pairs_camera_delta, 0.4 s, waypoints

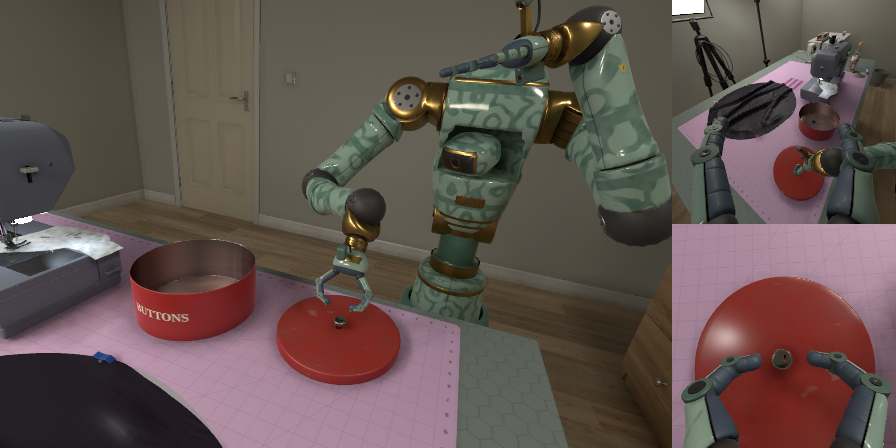R 4 134 536, -27 94 -21, -93 -20 29, 31, tips 0 -21 84, 0 21 85. L 159 -189 408, -94 29 -16, -24 -26 93, 83, tips 0 50 96, 0 -49 97. Camera 369, 8 -93 -35

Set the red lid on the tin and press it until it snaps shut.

R: position x=+1 y=+9 z=+3 rotation rx=+0.0 ry=+0.1 rz=+0.0 grip=+1 thumb thumb_x=+0 thumb_y=-1 thumb_z=+0 index index_x=+0 index_y=+0 index_z=+0 | L: position x=+0 y=+0 z=+0 rotation rx=+0.0 ry=+0.0 rz=+0.1
